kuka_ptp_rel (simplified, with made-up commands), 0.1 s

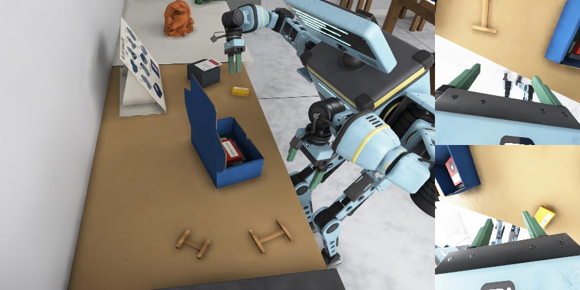R joints 120 101 -73 121 125 -83 23, 362 -399 144, 13 52 -84, 0 -85 -53, 64. L joints 141 52 -89 128 100 -92 76, 423 205 137, 14 -1 -99, -1 -100 0, 110. Torso joints 307. Base. Camera 941 747 841, -31 -69 -66, -92 38 3

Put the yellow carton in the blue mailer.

R: PTP_REL {A1 -0.97, A2 0.78, A3 0.92, A4 2.55, A5 -3.70, A6 -0.21, A7 5.86}
R: GRIP(74.7)
L: PTP_REL {A1 -2.13, A2 3.18, A3 1.40, A4 -2.78, A5 0.28, A6 3.44, A7 -5.07}
SET_base({forward -0.4, left -0.1, turn_left 0.00})
